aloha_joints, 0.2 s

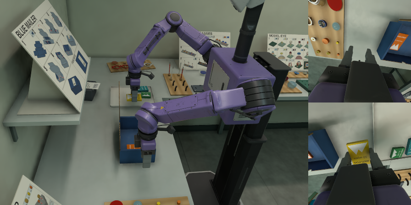R joints 127 32 43 101 -41 -74 70, 508 -169 938, 0 -1 -100, -1 -100 1, 56. L joints 143 43 21 102 -35 -73 46, 504 320 959, 0 0 -100, -1 -100 0, 41. Torso joints 736. Base. Camera 626 987 1661, -17 -82 -54, -99 15 8
[2.501, 0.743, 0.366, 1.774, -0.604, -1.269, 0.804, 0.43, 2.208, 0.551, 0.757, 1.759, -0.711, -1.294, 1.228, 0.59, 0.736, 0.000, 0.000, 0.000]

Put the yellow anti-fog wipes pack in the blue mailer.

[2.502, 0.743, 0.367, 1.773, -0.602, -1.271, 0.803, 0.43, 2.170, 0.352, 0.836, 1.694, -0.651, -1.275, 1.364, 0.53, 0.735, 0.000, 0.000, 0.000]
